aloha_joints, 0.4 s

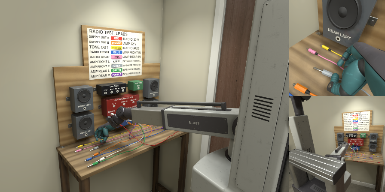R joints -18 80 186 32 -49 -6, 727 343 885, -22 42 -88, 94 34 -7, 6, tips 18 29 104, 18 65 105, 6 36 86, -9 32 78, -18 33 70. Torso joints 679. Base. Camera -273 644 1419, 83 -50 -24, -51 -86 2
[-0.320, 1.394, 0.186, 0.554, -0.851, -0.104, 0.07, 0.018, 0.029, 0.104, 0.018, 0.065, 0.105, 0.006, 0.036, 0.086, -0.009, 0.032, 0.078, -0.018, 0.033, 0.070, 0.679, 0.000, 0.000, 0.000]

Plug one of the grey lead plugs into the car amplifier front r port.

[-0.344, 1.348, 0.193, 0.579, -0.815, -0.144, 0.07, 0.018, 0.030, 0.104, 0.018, 0.065, 0.105, 0.006, 0.037, 0.087, -0.009, 0.031, 0.078, -0.018, 0.033, 0.070, 0.679, 0.000, 0.000, 0.000]
